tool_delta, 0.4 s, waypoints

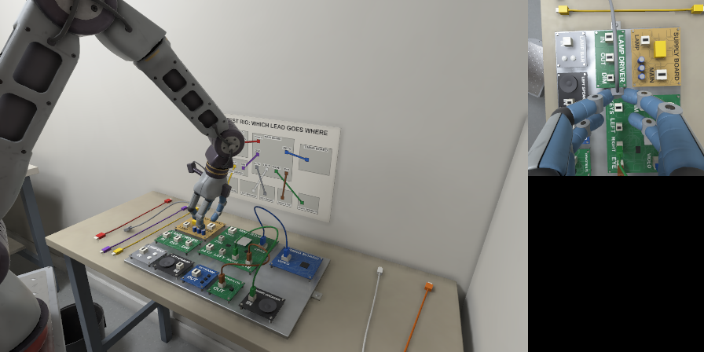R -158 409 741, -28 95 14, 48 2 88, 9, tips 18 -10 145, 18 15 146, -18 24 146, -18 -25 146. Base. Camera 531, 1 35 94, 100 -3 0

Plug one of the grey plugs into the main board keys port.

R466501537493534499491t500533476i500451461m500500500r500500500 B500500500
